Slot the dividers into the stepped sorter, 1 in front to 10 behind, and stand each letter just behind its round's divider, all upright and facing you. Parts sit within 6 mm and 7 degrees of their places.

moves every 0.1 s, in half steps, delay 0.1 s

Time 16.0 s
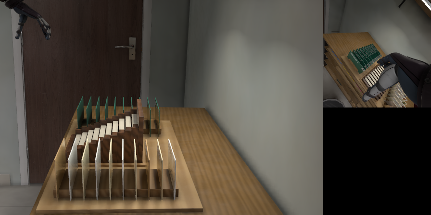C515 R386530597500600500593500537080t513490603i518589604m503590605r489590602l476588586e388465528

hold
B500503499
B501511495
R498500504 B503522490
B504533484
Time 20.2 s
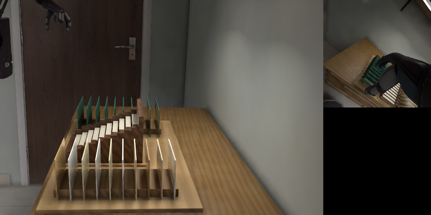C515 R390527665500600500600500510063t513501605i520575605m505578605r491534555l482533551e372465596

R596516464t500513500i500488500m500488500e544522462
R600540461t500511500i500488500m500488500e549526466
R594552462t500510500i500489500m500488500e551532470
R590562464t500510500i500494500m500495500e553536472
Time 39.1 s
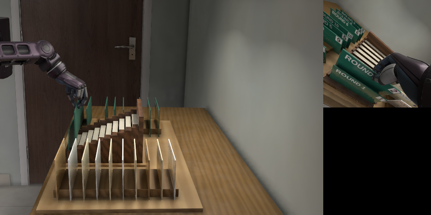C515 R431581563505600506600495504000t513533604i520544605m506545605r491536547l481535543e356536513

R500510498504500500500
R504508498502492500500
R508502498502484500500
R510502498500484500500
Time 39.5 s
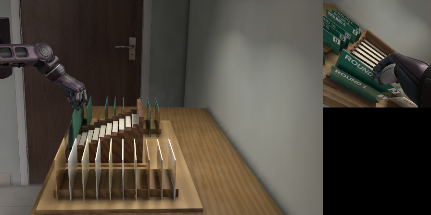C515 R431583563505599510600495503000t513533604i520544605m506545605r491536547l481535543e355537513

R506506498500490500500
R502510500
R500510498
R500510498
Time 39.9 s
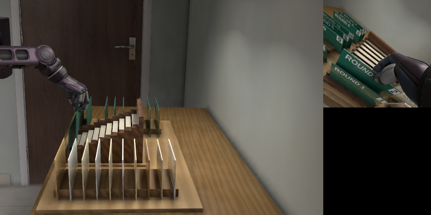C515 R432584562504599510599495511000t513533604i520544605m506545605r491536547l481535543e355537513

R500510498
R500512500500504500500
R500512502500510500500
R500512502498514500500
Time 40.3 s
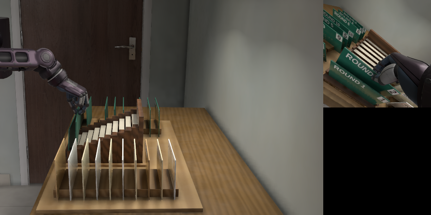C515 R432586561504599511599495510000t513533604i520544605m506545605r491536547l481535543e354538512

R500510504496510500500
R500510506496504500500
R500510510496500498500
R498510510494500498500
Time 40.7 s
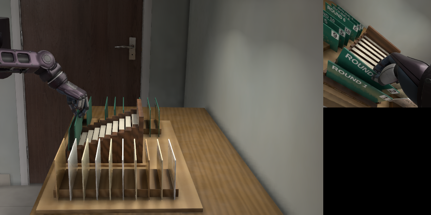C515 R432589561504600508600495503000t513533604i520544605m506545605r491536547l481535543e356537513

R498508508494500500500
R498508508494500500500
R500510508494500502500
R500510508494500502500
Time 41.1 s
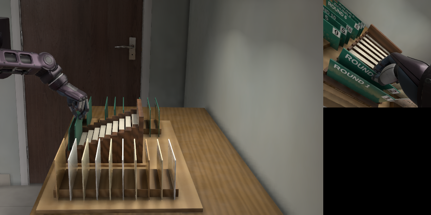C515 R432590563505600505600495503000t513533604i520544605m506545605r491536547l481535543e359536513

R500510508494502502500e518500503
R500510510494502502500
R500508510494500502500
hold
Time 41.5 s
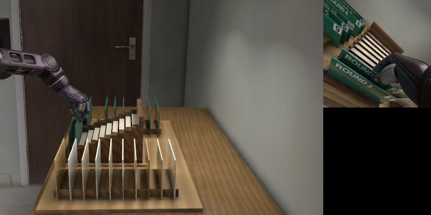C515 R432593564503600500600497503000t513533604i520544605m506545605r491536547l481535543e363535514

hold
R498500502
hold
Rt501510496i498495498
R500498502t500504499i499498499m500498499
R502498502t500499500i500501500m500501500
R504498500t500497500i501503500m500503500
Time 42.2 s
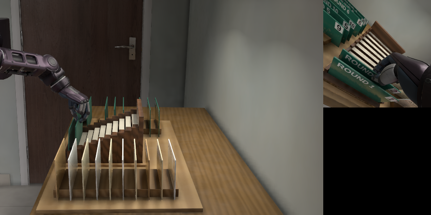C515 R432594565503600499600497503000t512533604i519544605m506545605r491536547l481535543e364534515

R504498502m500503500
hold
Ri500501500e500506498
R500486502
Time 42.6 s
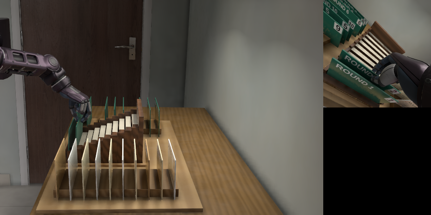C515 R433594564503600499600497503004t512530604i520547605m506548605r491536547l481535543e364534515

R500466502
R511442514500498500500
R523426529500496502500t500498500i500503500m500503500r500500501l500500501
R542428552500494504500i500504500r500500503l500498502
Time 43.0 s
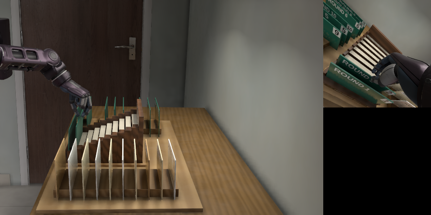C515 R434589565503600499600497503005t512530604i520547605m506549605r491536547l481535543e364534515

R559442569500492504500t500497500r500499503l501498505e584456540
R572458583500494502500r500498505l500499503e597460554
R576474587500496502500r500500503l501498503e597464564
R578484589r500500503l501499502e593468572
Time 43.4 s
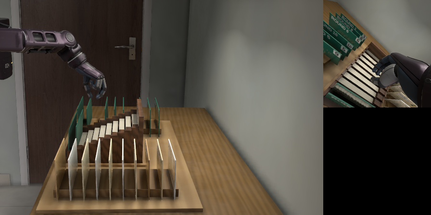C515 R445575578500600499600500508011t512527604i520551605m506551605r491535550l482534546e380525523

R578492589r500501503l501499502e586476578
R578498589r500500502e578488581
R578504589l500500501e574494589
R578506589r500499501l500500501e566496593
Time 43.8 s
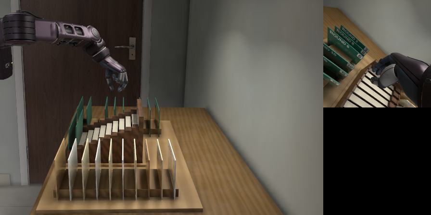C515 R459573594499600499600501509012t512527604i520551605m506552605r491535554l482532549e399520539

R578510589
R576514587
R578518587
R576526585
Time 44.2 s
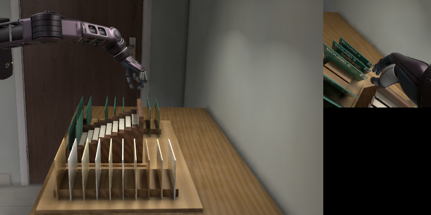C515 R476574612499600499600501509012t512527604i520551605m506552605r491534555l482532550e412520560

R574534583
R561546569
R548556552
R527552527500500496500
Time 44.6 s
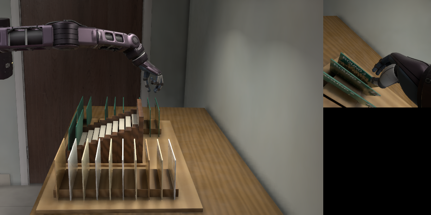C515 R492582631498600500600502509012t512527604i520551605m506552605r491534555l482532550e419529585

R512540509
R502522500
R500508498
hold
